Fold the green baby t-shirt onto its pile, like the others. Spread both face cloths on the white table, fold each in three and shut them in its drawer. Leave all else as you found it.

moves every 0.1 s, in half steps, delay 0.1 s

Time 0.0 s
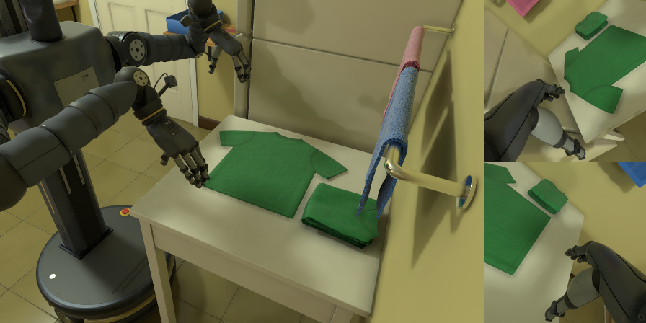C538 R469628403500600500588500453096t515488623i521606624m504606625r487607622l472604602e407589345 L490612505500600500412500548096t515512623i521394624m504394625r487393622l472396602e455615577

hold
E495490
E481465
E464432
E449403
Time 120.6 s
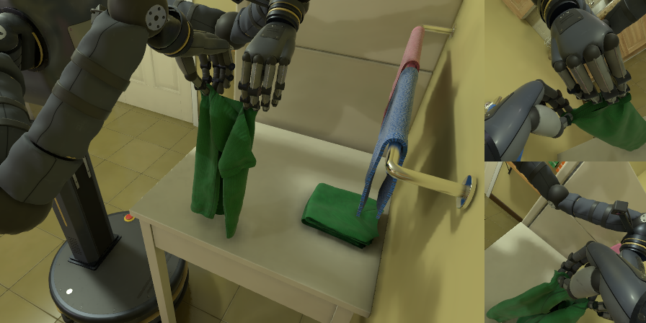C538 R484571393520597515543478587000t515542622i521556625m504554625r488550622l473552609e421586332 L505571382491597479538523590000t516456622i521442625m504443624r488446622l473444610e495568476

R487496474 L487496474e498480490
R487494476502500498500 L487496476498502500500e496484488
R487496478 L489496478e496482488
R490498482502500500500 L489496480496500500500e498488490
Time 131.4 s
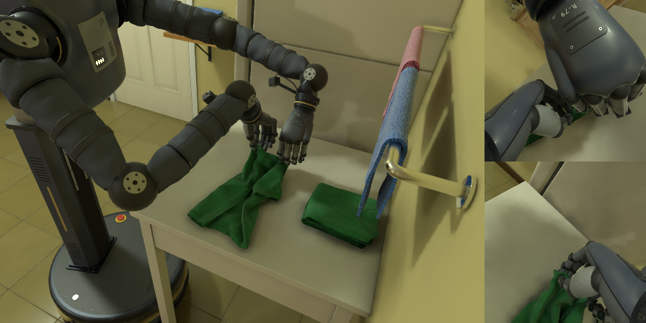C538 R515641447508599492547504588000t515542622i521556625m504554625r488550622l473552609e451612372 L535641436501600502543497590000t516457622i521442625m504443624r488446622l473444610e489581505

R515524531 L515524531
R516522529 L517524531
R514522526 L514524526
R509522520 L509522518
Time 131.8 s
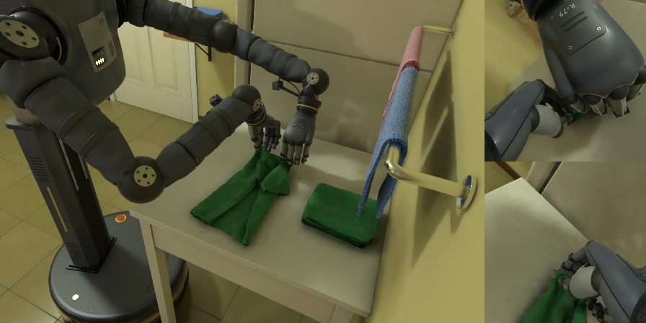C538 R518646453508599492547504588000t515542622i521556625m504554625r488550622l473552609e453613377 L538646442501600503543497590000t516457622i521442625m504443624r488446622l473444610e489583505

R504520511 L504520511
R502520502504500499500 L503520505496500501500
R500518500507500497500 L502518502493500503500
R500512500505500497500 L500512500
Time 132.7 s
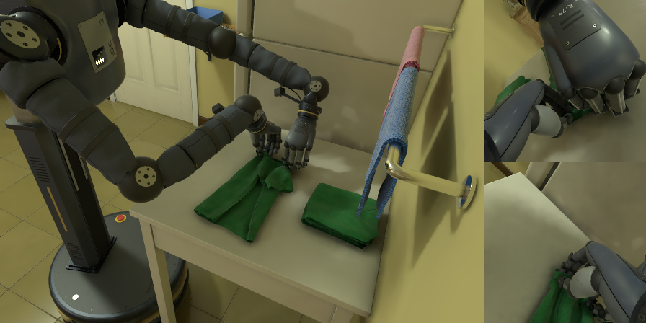C538 R519652456510599495547500588000t515542622i521556625m504554625r488550622l473552609e452616379 L540652444500600500543500590000t516457622i521442625m504443624r488446622l473444610e488586502

Rt501505499i499495498m500499499r500503500l499503500
Rt500497501i500500499m500502500r500507500l500505500 Lt500492497i499507498
Rt500494502i500501500m500503501r500507500l500505500 L500502500
Rt500491502i500503500m500505501r500507500l500506500 Lt500494498i499506498l500499500
Rt500492501i500504500l500505500 L500502500t500499500i500503499m501500500r500498500l500497500
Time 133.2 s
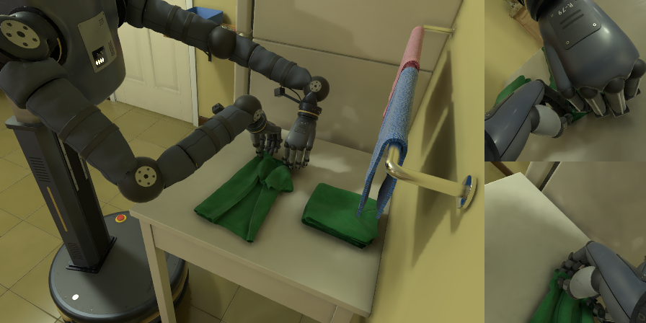C538 R519652456510599495547500588005t515537624i521557625m504557625r488558622l473558609e452616379 L540652444500600500543500590000t516457622i521442625m504443624r488446622l473444610e488586502

Ri500504500m500504500r500504500l500506500 Lt499508502i500498500m500496501r500493500l500494500
R500502500r500503500 Lt499511502i500496501m500495501r500492500
Lt499511502l500494500
Lt500507501i500496501
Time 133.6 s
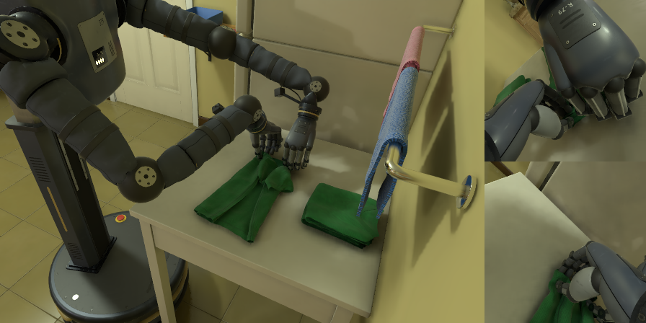C538 R519652456510599495547500588013t515533624i521561625m504561625r488562622l473564609e452616379 L540652445500600500543500590012t515466624i521440625m504439625r488438622l473438610e488586502

Rt500497500i500503500m500503500r500503500l500503500 Lt500505500i500494500m500497500r500497500l500495500
Rt500496500 Lt500502500i500494500
Rt500495500i500505500m500505500r500505500l500505500 L500502500t500504500i500492500m500495500r500496500l500495500
Rt500496500r500503500 Li500493500r500497500
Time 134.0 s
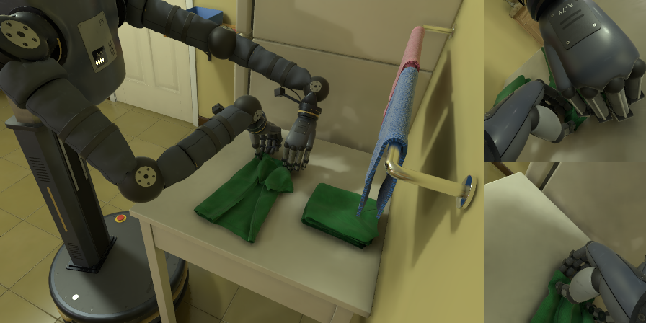C538 R519652456510599495547500588020t515529624i521564625m504564625r488565622l473567609e452616379 L540652445500600500543500590020t515471624i521435625m504436625r488435622l473433610e488586502

Rt501493500i500505500m500505500r500505500l500505500 Lt500505500i500491500m500495500r500495500l500495500
Li500492501
R500500498502502502500t500494500i500505500m500505500r500505500l500505500 Lt500505500i500491501m500495500r500495500l500495500
Rt500497500 Lr500496500
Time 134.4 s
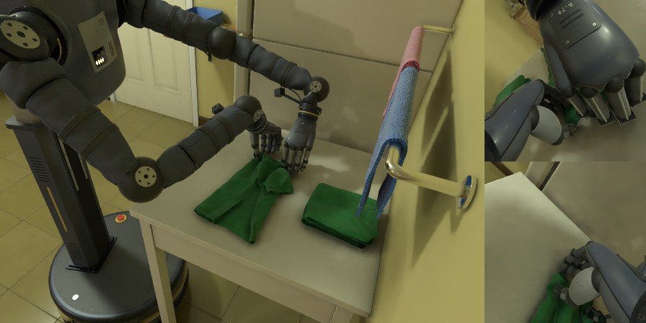C538 R519652456509599495548500588031t515523624i521569625m504570625r488570622l473572609e452616379 L540652445500600500543500590032t515476624i521427625m504430625r488430622l473428610e488586502

R498494498500500500500 L500494500
R498482498 L498484498i501497500
R498468498 L498470498i501499500e508482524
R498458498 L499458496i500504500
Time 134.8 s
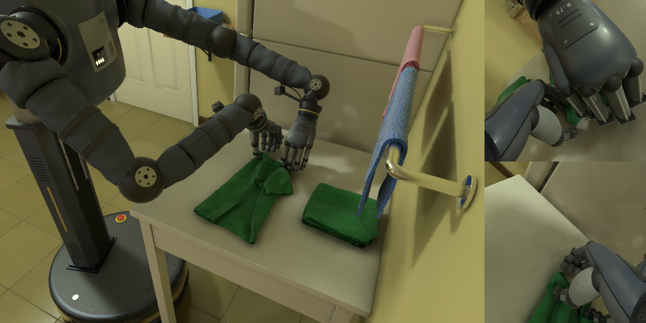C538 R519650455509599495548500588035t515522624i521572625m504572625r488572622l473574609e452615378 L540650444500600500543500590038t515478624i521422626m504428625r488427622l473426610e488585503

R497456495 L499456496i500505500
R497460495500502500500 L497458493i499505500
R494466487502506502500 L497464493
R490472476501510504500 L494468489i500501500
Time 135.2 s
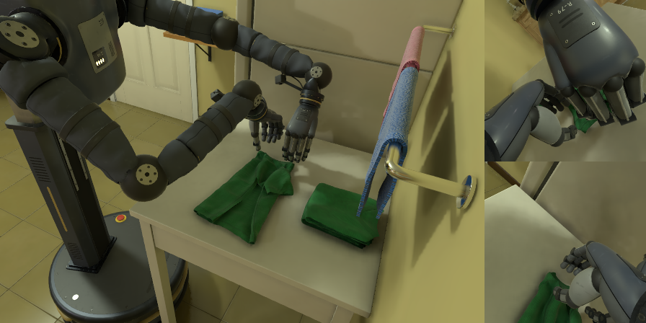C538 R518640453508600496549500587035t515522624i521572625m504572625r488572622l473574609e454612376 L539640443500600500543500590035t515478624i521428626m504428625r488427622l473425610e490580508

R485474463503512505500 L493472483
R479476450503512505500 L493472479
R475478441501510504500 L490474476
R472480433501510504500 L488476474
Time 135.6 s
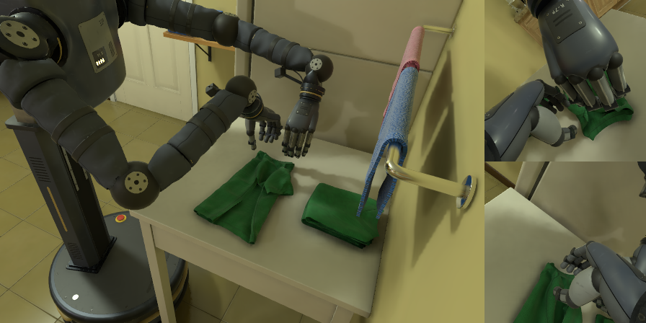C538 R514635443505600497557500582035t515522624i521572625m504572625r488572622l473574609e450612368 L537634439500600500543500590035t515478624i521428626m504428625r488427622l473425610e490577508

R469482428504510503500 L489478470498500500500
R467484424504510503500 L489478470
R468484422501510504500 L489480470
R468486422501510504500 L489484470e500484484
